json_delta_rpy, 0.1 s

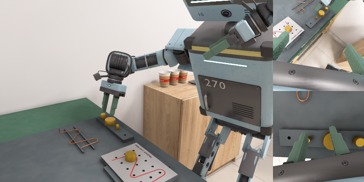R 490 -332 914, 34 2 -94, 6 -100 0, 43. L 369 42 1188, 23 -76 -61, -94 -34 7, 110. Camera 998 354 1278, -67 -68 -31, -71 70 0

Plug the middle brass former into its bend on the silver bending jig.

{"right": {"position": {"x": -7.6, "y": -20.8, "z": -0.4}, "rotation": {"roll": 0.0, "pitch": -0.1, "yaw": -0.4}}}
